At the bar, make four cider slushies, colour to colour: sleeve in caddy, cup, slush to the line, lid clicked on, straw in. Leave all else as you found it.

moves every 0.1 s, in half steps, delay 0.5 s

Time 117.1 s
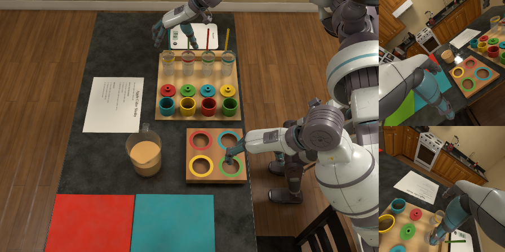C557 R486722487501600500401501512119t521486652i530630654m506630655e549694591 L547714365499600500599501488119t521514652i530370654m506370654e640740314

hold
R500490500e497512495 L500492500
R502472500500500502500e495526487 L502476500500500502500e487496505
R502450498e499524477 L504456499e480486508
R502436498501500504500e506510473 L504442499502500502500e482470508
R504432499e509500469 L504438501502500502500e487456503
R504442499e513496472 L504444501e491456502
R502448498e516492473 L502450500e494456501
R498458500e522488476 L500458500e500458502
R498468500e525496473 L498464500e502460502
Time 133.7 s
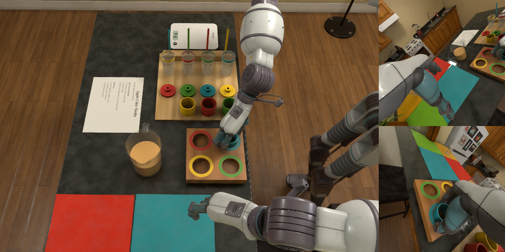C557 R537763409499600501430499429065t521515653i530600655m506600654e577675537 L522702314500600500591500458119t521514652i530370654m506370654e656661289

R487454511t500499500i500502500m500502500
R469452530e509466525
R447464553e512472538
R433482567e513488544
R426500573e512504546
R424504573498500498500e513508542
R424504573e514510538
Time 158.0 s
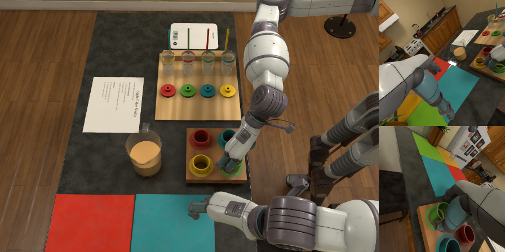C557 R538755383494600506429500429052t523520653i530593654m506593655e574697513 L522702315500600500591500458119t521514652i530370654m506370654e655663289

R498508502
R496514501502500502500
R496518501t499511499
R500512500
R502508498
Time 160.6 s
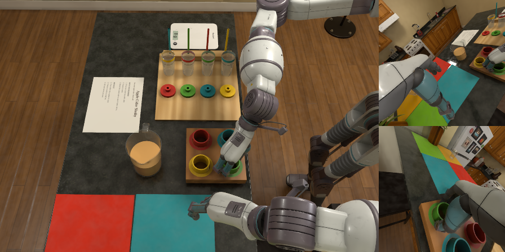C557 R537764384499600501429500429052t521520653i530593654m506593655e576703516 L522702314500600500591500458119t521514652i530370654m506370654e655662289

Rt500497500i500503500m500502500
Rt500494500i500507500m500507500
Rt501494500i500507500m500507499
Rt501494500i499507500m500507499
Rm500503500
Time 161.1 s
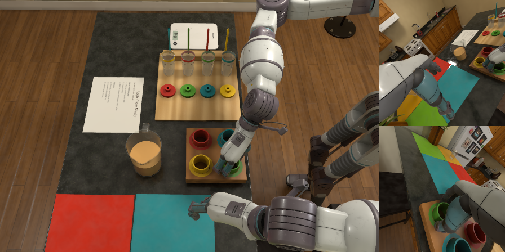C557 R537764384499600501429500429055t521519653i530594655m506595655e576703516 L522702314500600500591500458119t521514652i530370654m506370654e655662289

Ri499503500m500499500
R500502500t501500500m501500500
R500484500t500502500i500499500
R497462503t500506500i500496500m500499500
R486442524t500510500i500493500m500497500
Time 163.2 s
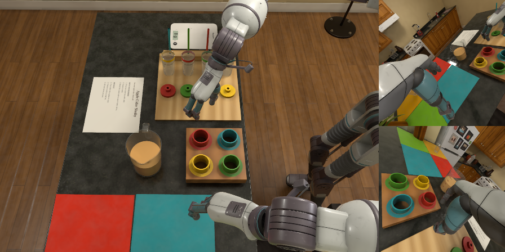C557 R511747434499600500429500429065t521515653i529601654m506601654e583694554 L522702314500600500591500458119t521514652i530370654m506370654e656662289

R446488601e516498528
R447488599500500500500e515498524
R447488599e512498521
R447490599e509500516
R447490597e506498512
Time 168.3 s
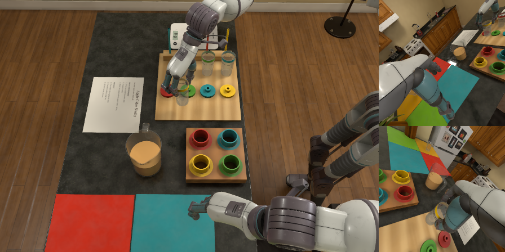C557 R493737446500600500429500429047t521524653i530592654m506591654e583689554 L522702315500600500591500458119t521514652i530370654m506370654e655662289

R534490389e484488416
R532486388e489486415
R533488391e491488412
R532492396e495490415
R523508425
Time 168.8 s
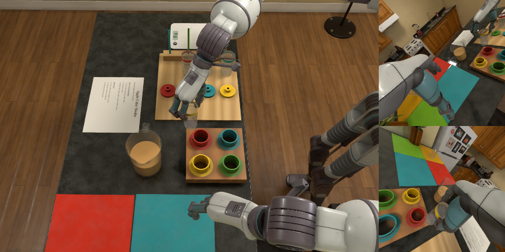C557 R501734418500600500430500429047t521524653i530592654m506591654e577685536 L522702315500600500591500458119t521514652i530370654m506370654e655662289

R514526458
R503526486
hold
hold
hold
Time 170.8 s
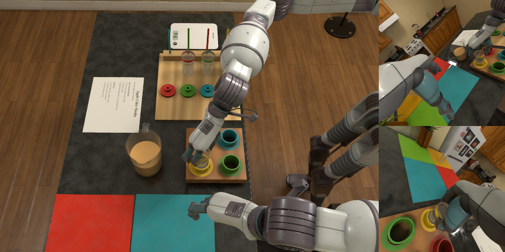C557 R510748385496600502430499429047t521524653i530592654m506591654e574690509 L522702314500600500591500458119t521514652i530370654m506370654e655662289

Rt500502500i500498500
R500498500t499500500i501500500m500501500
Rt500499500i500501500
Rm500501500
Rt500499500i500501500m500502500
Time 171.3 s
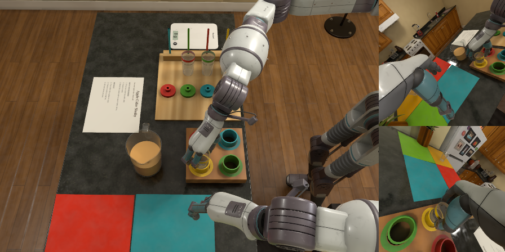C557 R510751385496600502430498429047t522524653i530592654m506590654e574691509 L522702314500600500591500458119t521514652i530370654m506370654e655662289

Rt500497499i500503499m500503500
Rt500494499i500506499m500506500
Rt500496500i500504500
hold
Rm500502501
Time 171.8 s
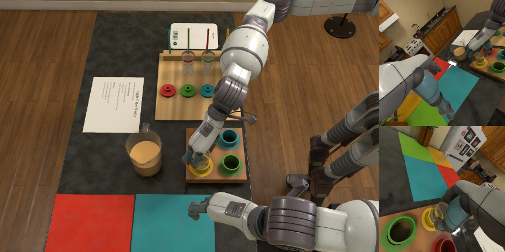C557 R510750385496600502430498429050t522522654i530594655m506591654e574691509 L522702314500600500591500458119t521514652i530370654m506370654e655662289

hold
R500496500
R500478500
R501456506t500499500i500502500m500501500
R497446532t500498500i500503500m500502500
R494450564e501470560
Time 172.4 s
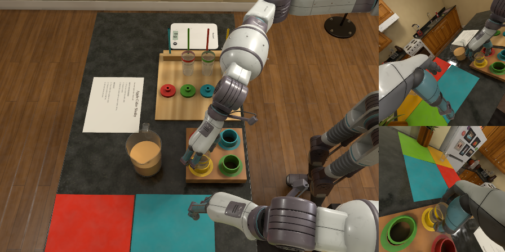C557 R510750385496600502430498429060t522517653i530599655m506598654e574691509 L522702314500600500591500458119t521514652i530370654m506370654e655662289

R489470592e504482583
R488488608e509494594
R486504614498500498500e513506597
R487504612e517506596
R488502608499500496500e520506591
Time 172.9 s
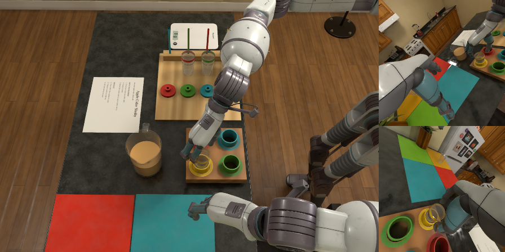C557 R510742388495600502430498429064t522516653i530601655m506600655e574688512 L522702314500600500591500458119t521514652i530370654m506370654e656662289

R487502610e523506587
R487500610e526504586
R487502612e528504582
R487504612e531506579
R485502611500500498500e534504577
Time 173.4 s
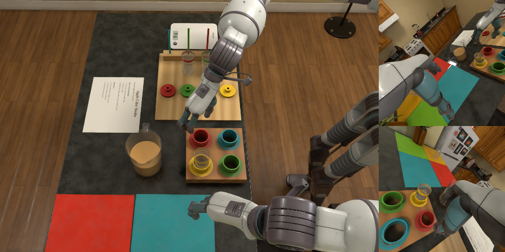C557 R507740415496600501430498429065t522515653i530601655m506601655e577686535 L522702315500600500591500458119t521514652i530370654m506370654e656662289

R487504610e535506574
R487504610498500498500e537506570
R488502608e538504566
R487500610
R487504610501500496500
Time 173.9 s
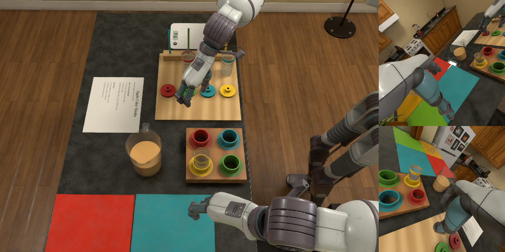C557 R504740444497600501430498429065t522515653i530601655m506601655e584688557 L522702314500600500591500458119t521514652i530370654m506370654e656662289

R485504611
R486500608e537502552
R489504604e538500548
R491502586e531500536
R492500562e521502523
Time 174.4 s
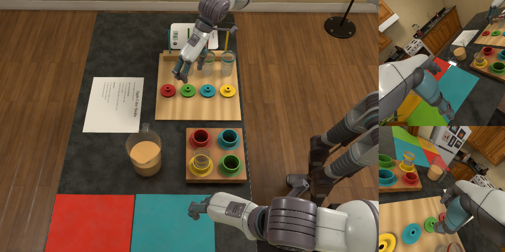C557 R501741472498600500430499429065t522515653i530601655m506601655e594689575 L522702314500600500591500458119t521514652i530370654m506370654e656662289

R497502530500500498500e509502512
R498504510
hold
hold
hold
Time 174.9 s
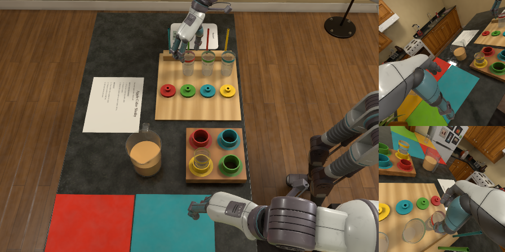C557 R498741497499600500430499429065t522515653i530601655m506601655e603691587 L522702315500600500591500458119t521514652i530370654m506370654e656662289

hold
hold
hold
hold
R502514498t500502500i500498500m500498500
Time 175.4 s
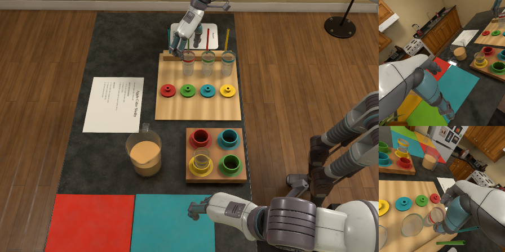C557 R498742499500600500430500429065t522515653i530601655m506601655e604691589 L522702314500600500591500458119t521514652i530370654m506370654e655662289

R505528497i500499500m500499500
R505540497t500506500i500497500m500498500
R500540498t500502500m500498500
R498540500t500502500
R500534500t499499500
R500518500
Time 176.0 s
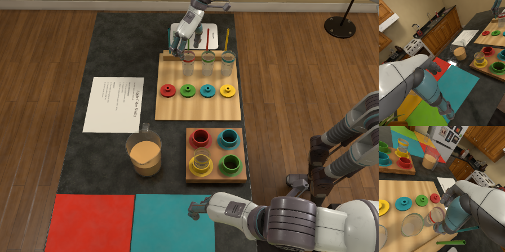C557 R498742499500600500430500429065t522516653i530601655m506600655e604691589 L522702314500600500591500458119t521514652i530370654m506370654e655662289

hold
Rt500499500
Rt500501500i500498500m500498500
Rt500505500i500495500m500495500
Rm500495500
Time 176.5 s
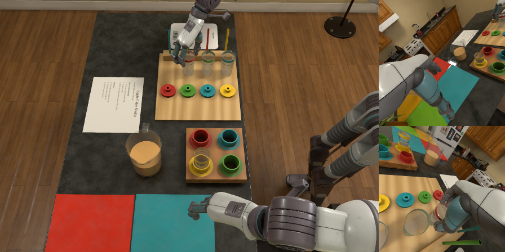C557 R499752499500600500430500429058t522519653i530598655m506598655e605696589 L522702314500600500591500458119t521514652i530370654m506370654e655662289

Rt500504500i500495500m500495500
Rt500504500i500495500m500496500
Rt500502500i500499500m500499500
Rt500506499i500498499m500499499
Rt501509498i500496499m500498499
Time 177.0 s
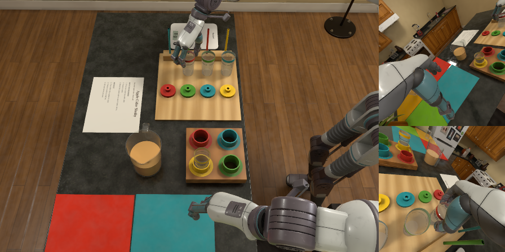C557 R499753499500600500430500429056t521520653i530596655m506596655e605697589 L522702314500600500591500458119t521514652i530370654m506370654e655662289

hold
Rt500509499i499493499m500496499
hold
hold
R500496498
R501478496e500484500
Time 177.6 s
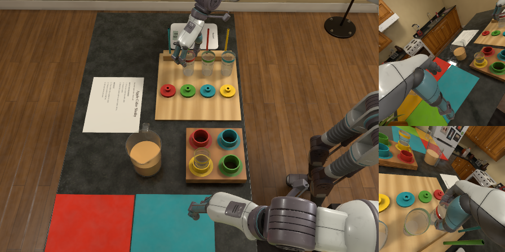C557 R499753499500600500430500429048t521524653i530593654m506592654e605697589 L522702314500600500591500458119t521514652i530370654m506370654e655662289

R503460488e496476499
R505448460e487472487
R512454429e475478474
R514464405e468480462
R515476397e463484455
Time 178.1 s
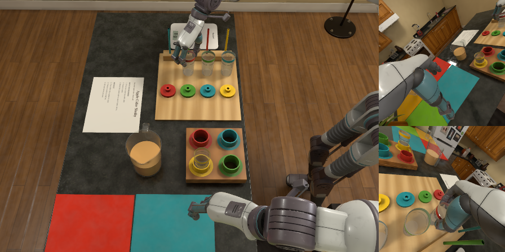C557 R499753499500600500430500429047t521524653i530592654m506591654e605697589 L522702314500600500591500458119t521514652i530370654m506370654e655662289

R516488393e462490450
R516486393e461490446
R516484393e462488442
R516484395e462488440
R516488393e463488436
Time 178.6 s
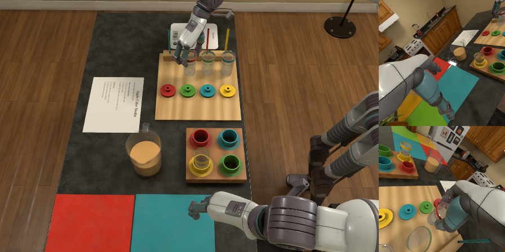C557 R501742487500600500430500429047t521524653i529592654m506591654e600691584 L522702315500600500591500458119t521514652i530370654m506370654e655662289

R516488393e464490434
R516484393e467488431
R516486393e469488427
R516486393e470488423
R516486395e473488422
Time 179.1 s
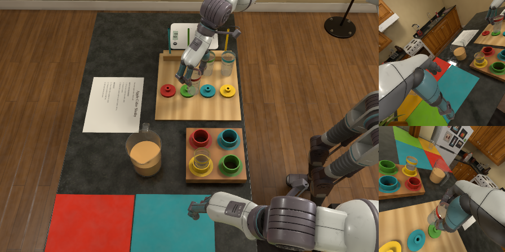C557 R504739459500600500430500429047t521524653i529592654m506591654e590688570 L522702315500600500591500458119t521514652i530370654m506370654e655662289

R517488397e475490420
R514488401e479490423
R511500425e485498441
R507514452e490506463
R502514482
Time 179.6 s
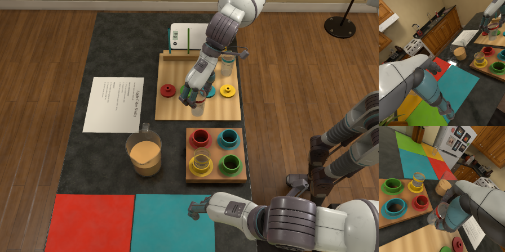C557 R508735432500600500430500429047t521524653i529592654m506591654e582684551 L522702314500600500591500458119t521514652i530370654m506370654e655662289

hold
hold
hold
R500512502
R498524502
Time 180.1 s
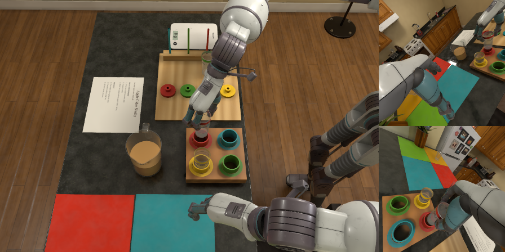C557 R511735410500600501430500429047t521524653i529592654m506591654e576683534 L522703314500600500591500458119t521514652i530370654m506370654e655662289

R495538503
R498542502
R500546502
R500546500
R500540500e501514496
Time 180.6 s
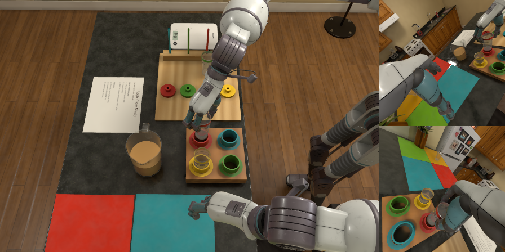C557 R511735410500600500430500429047t521524653i529592654m506591654e576684534 L522702315500600500591500458119t521514652i530370654m506370654e655662289

R500534498
R500516500
hold
hold
hold
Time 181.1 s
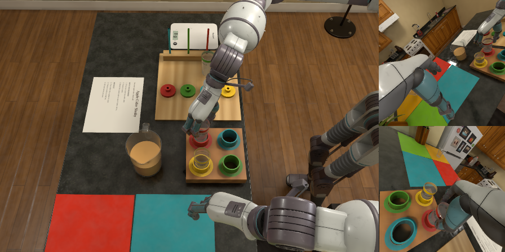C557 R511746411500600500430500429047t521524653i529592654m506591654e577690534 L522702315500600500591500458119t521514652i530370654m506370654e655662289

R500500500
hold
Rt500505499i500497500m500498500
Rt499500500i500499500m500499500
Rt500499500i500501500m500501500
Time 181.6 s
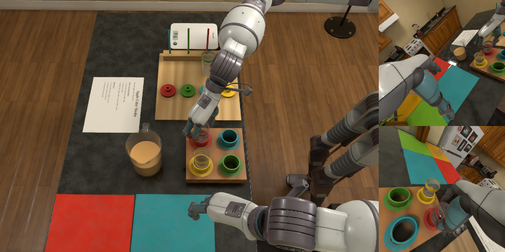C557 R511751410500600500430500429047t521524653i529592654m506591654e577692534 L522702314500600500591500458119t521514652i530370654m506370654e656662289

hold
Rt500499500i500501500m500502500
Ri500501500
Rt500495500i500505500m500505500
Rt500495500i500506500m500505500
hold
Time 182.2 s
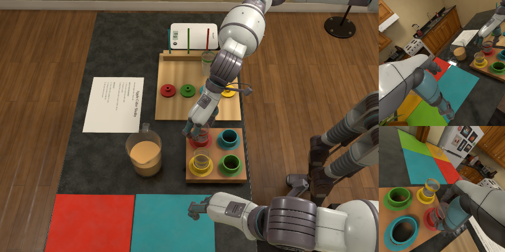C557 R511751410500600500430500429049t521523653i530593654m505592655e577692534 L522702314500600500591500458119t521514652i530370654m506370654e655662289

Ri500501500
hold
hold
hold
hold
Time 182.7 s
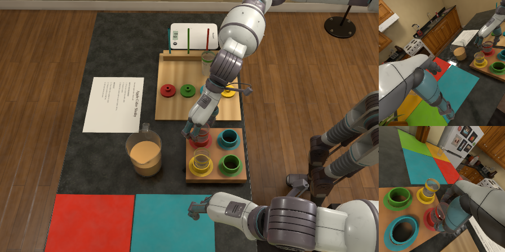C557 R511751410500600500430500429059t521518653i530598654m505597655e577692534 L522702314500600500591500458119t521514652i530370654m506370654e656662289

R500486500
R500462500
R501444521t501498500i500502500m500503500
R506444555
R510464591t500498500i500502500e521478581
R510482611e527488596
R509496621e534498602
R511506622e540506602
R510504619e545504599
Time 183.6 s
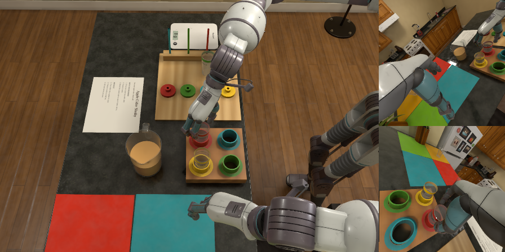C557 R511744411499600500430500429061t521517653i530599654m505599655e577689535 L522702314500600500591500458119t521514652i530370654m506370654e656662289

R510502617e548502593
R512506618e553506590
R512504618e556504587
R510502619e559502583
R510506619e560504579
